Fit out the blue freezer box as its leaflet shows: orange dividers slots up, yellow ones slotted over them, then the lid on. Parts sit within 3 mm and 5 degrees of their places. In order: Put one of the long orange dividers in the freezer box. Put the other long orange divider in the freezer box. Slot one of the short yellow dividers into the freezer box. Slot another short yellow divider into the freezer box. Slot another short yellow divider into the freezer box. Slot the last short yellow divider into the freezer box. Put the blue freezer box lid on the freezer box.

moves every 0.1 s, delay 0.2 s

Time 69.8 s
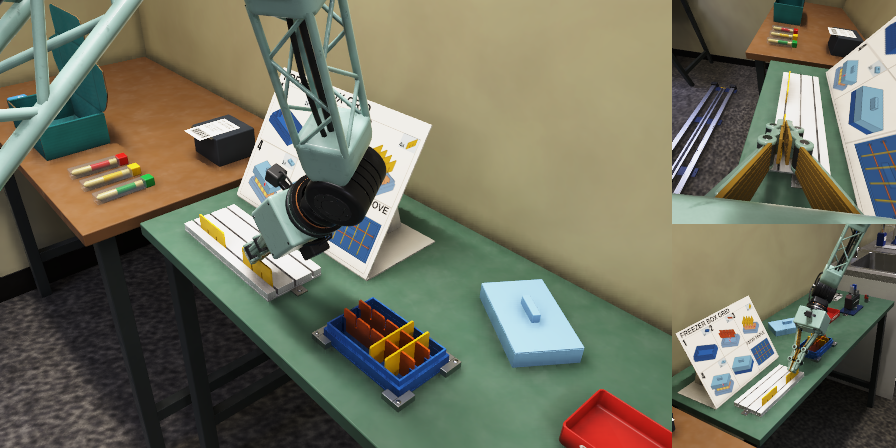C533 R465658469455570555578500563001e475495375

R506470495499505500500
R510477491500509500500
R516485488501514501500
R520492484500518500500
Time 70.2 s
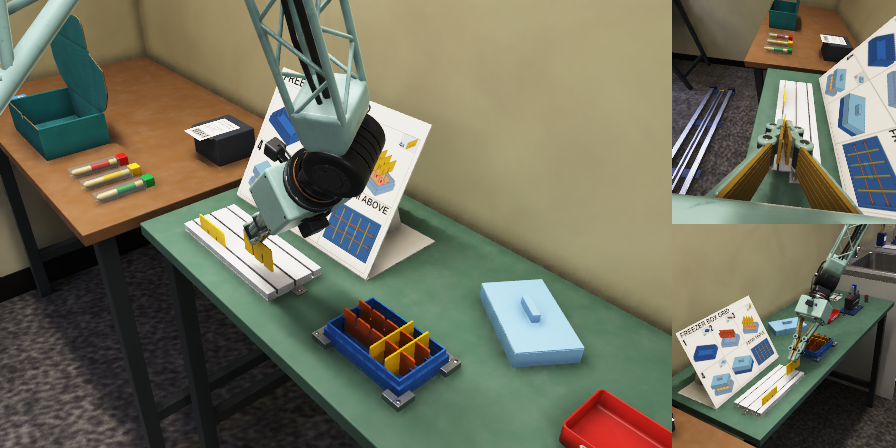C533 R467647468459571557581500559001e472486369

R522495482500520500500
R522496482499520499500
R522496482499520499500
R521497482499520500500
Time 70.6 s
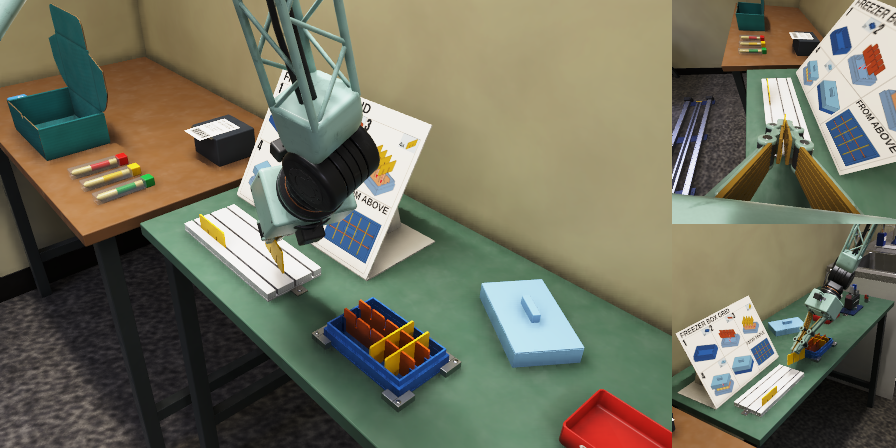C533 R475643461474570567593500536001e471478363

R522496481499520499500
R522496481499520499500
R522497482499520499500
R522499483499521499500
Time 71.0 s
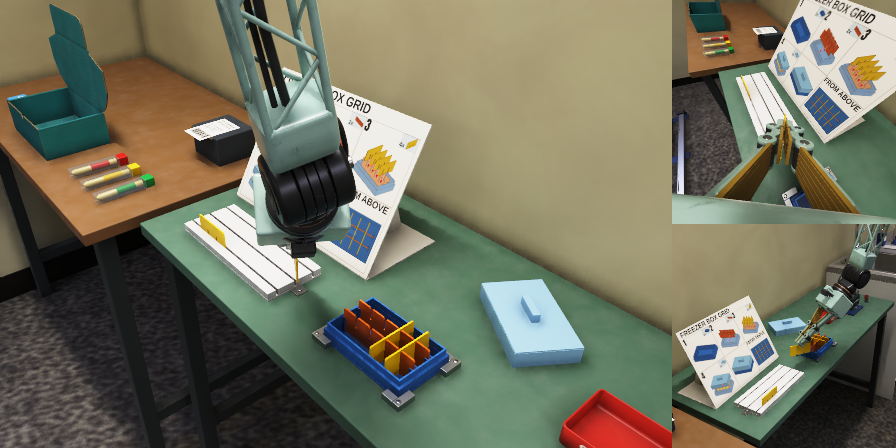C533 R484642453493570571600501509001e469472358

R522502482499521499500
R522504482499521499500
R522505482499521498500
R522505482499521498500
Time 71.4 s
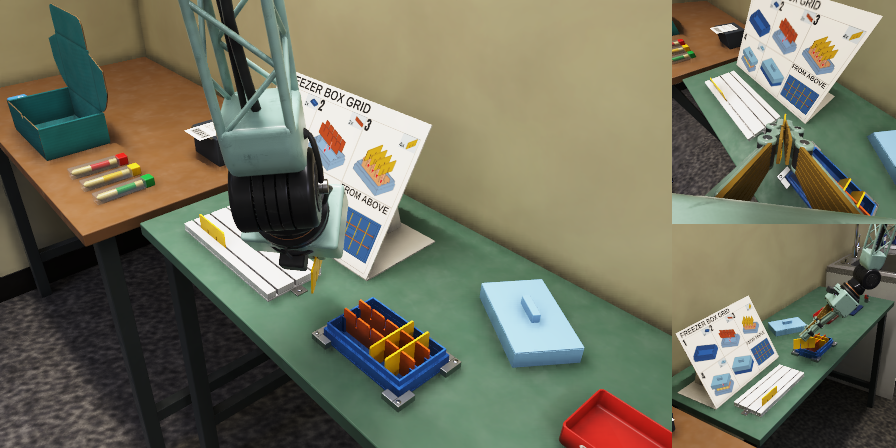C533 R493641445512570570598502481001e466469356

R522505481499521498500
R522506482499522499500
R522506482498522499500
R522506482498521498500
